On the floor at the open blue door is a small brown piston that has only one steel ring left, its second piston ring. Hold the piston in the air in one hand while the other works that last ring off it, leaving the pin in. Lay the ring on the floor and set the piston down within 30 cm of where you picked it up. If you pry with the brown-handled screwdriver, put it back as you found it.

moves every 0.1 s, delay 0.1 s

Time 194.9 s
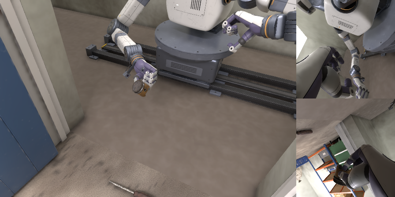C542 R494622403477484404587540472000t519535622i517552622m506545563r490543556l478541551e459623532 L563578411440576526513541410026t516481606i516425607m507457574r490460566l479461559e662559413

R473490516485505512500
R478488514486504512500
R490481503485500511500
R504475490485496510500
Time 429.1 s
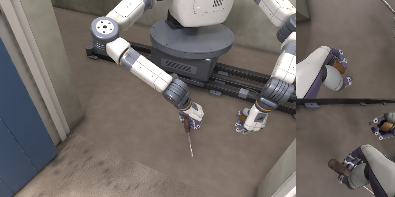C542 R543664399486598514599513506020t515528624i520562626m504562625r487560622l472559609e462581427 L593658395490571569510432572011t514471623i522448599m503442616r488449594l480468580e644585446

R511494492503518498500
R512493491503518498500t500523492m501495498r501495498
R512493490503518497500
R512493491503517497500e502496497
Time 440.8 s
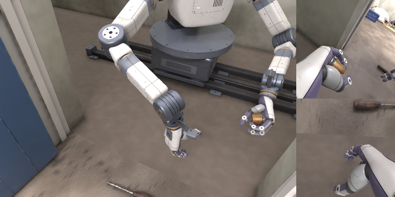C542 R540653363575558532450581468077t515500625i524593625m506593625r490540566l479539559e470587424 L590645375417548472464493593011t514471623i522448599m503442616r488449594l480468580e666614481

R515500511511510488500
R515500511511510488500
R516500512511509488500
R516500512510509488500
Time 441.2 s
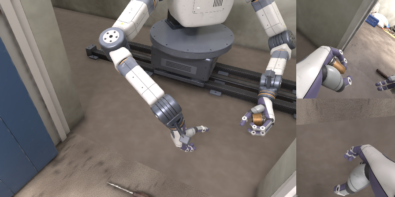C542 R547652367587540528462592489077t515500625i524593625m506593625r490540566l479539559e470591426 L590645374416545468462494592011t514471623i522448599m503442616r488449594l480468580e664617483

R516500512510510488500
R516500512511510488500
R516500512511509488500
R516500512511509488500e498510508
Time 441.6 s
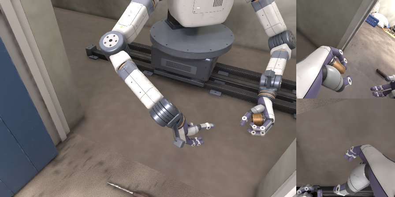C542 R553651371595523521475597505077t515500625i524593625m506593625r490540566l479539559e469596429 L590645374416545468462494592011t514471623i522448599m503442616r488449594l480468580e664617483

R517500512511510488500
R517500512511510488500
R517500513511510488500
R517500513511509488500
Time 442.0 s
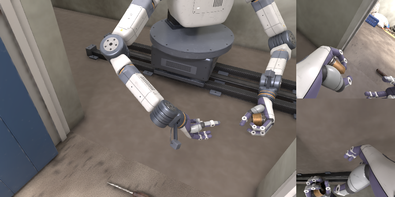C542 R561650377600502508496597525077t515500625i524593625m506593625r490540566l479539559e469600433 L590645374417545468462494592011t514471623i522448599m503442616r488449594l480468580e664617483

R517500513511509488500
R517500513510509489500
R516499512510509489500
R515499511509508490500
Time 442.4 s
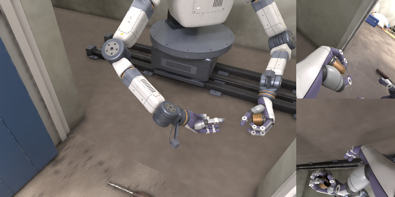C542 R568650381599485493516591539077t515500625i524593625m506593625r490540566l479539559e469607438 L590645374417545468462494592011t514471623i522448599m503442616r488449594l480468580e664617483

R513500509508507492500
R510500507506506493500
R508500506504504495500
R505500503503503497500
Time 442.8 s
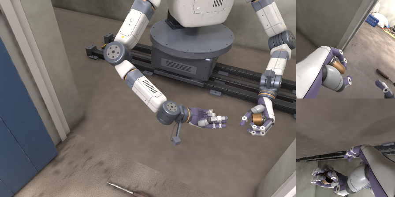C542 R573649385595475481531583547077t515500625i524593625m506593625r490540566l479539559e470612443 L590645374417545468462494592011t514471623i522448599m503442616r488449594l480468580e664617483

R502500501
hold
hold
B500500499
B500500493
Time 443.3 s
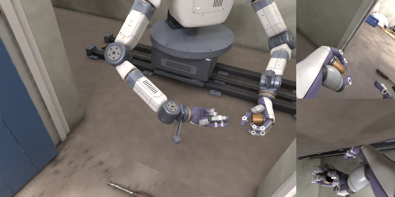C542 R574649386594473477535581548077t515500625i524593625m506593625r490540566l479539559e470613444 L590645374417545468462494592011t514471623i522448599m503442616r488449594l480468580e664617483

B500500480
B500500465
B500500452
B500500441
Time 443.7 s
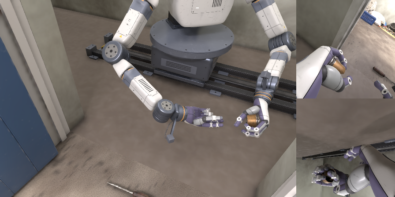C542 R567649385592473473537581546077t515500625i524593625m506593625r490540566l479539559e466613449 L582645373415545473467494594011t514471623i522448599m503442616r488449594l480468580e661617477

B500500432
B500500427
B500500424
B500500426
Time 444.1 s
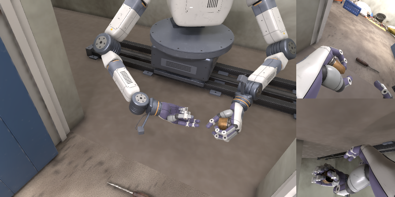C542 R540649386585473455545581538077t515500625i524593625m506593625r490540566l479539559e453613469 L553645371411545490486494599011t514471623i522448599m503442616r488449594l480468580e651617459

B500500429
B500500436
B500500444
B500500457
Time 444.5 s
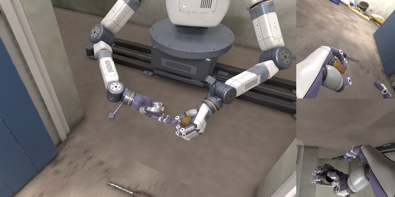C542 R512649394574473439552581528077t515500625i524593625m506593625r490540566l479539559e444613492 L521645377411545508506494600011t514471623i522448599m503442616r488449594l480468580e635617441

B500500469
B500500484
hold
hold
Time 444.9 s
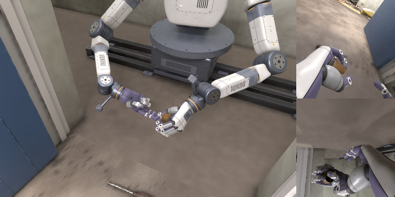C542 R500649399568473432555581522077t515500625i524593625m506593625r490540566l479539559e442613504 L507645381412545517516494599011t514471623i522448599m503442616r488449594l480468580e627617434

hold
hold
Lt501503501l503499502
Lt502506502l500492510
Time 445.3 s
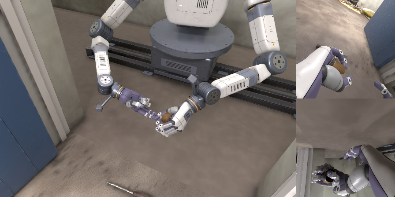C542 R500649399568473432555581523077t515500625i524593625m506593625r490540566l479539559e442613504 L507645381412545517516494599011t514471623i522448599m503442616r488449594l480468580e627617435

Lt503507503
Lt502502502l499491509
Lt499497501l499490508
Lt496490499l497490508
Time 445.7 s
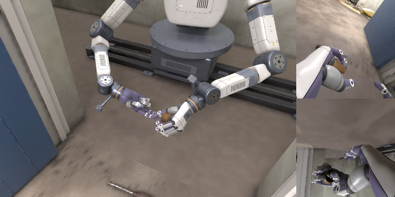C542 R500649399568473432555581523077t515500625i524593625m506593625r490540566l479539559e442613504 L507645381412545517516494599021t518482626i522448599m503443616r488450594l479460590e627617435

Lt494485498l498489507
Lt493482497l500487506
Lt494482496l500487505
Ll500486504
